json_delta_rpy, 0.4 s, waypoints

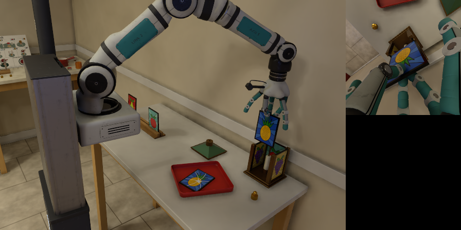R 652 -229 1151, 0 1 -100, 99 12 0, 2, tips 0 -7 147, 89 -29 145, 6 8 147, -6 8 146, -89 -29 145. Base. Camera -176 -884 1591, 47 78 -42, 87 -50 4

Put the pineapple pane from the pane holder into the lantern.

{"arm": {"position": {"x": -2.6, "y": -12.5, "z": -5.6}, "rotation": {"roll": -0.3, "pitch": -0.1, "yaw": 0.0}, "grip": 0.04, "thumb": {"thumb_x": 0.0, "thumb_y": 21.0, "thumb_z": -14.2}, "index": {"index_x": 0.8, "index_y": 0.1, "index_z": 0.1}, "middle": {"middle_x": -12.0, "middle_y": -17.9, "middle_z": -14.0}, "ring": {"ring_x": 10.0, "ring_y": -14.9, "ring_z": -11.9}, "little": {"little_x": -0.1, "little_y": -0.1, "little_z": -0.1}}, "base": {"forward": -0.2, "left": 0.1, "turn_left": 0.0}}
